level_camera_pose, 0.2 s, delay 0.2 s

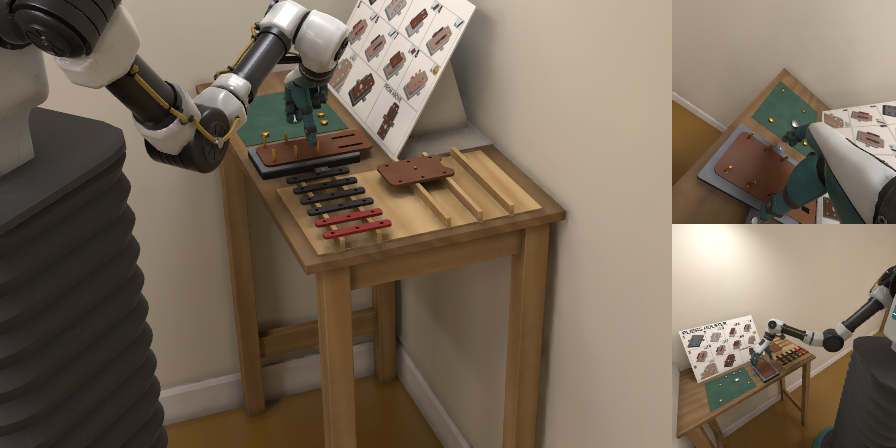R -88 792 1734, 1 100 1, -32 0 95, 93, tips 15 -7 124, 24 100 126, 6 101 125, -10 40 64, -21 39 59. Base. Camera 851, -2 50 87, 100 4 0
R478698683501600501468500595093t500500500i500500500m500500500r500500500l500500500 B500500500

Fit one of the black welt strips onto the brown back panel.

R478697683501600501468500595093i500501500m500501500r500500503
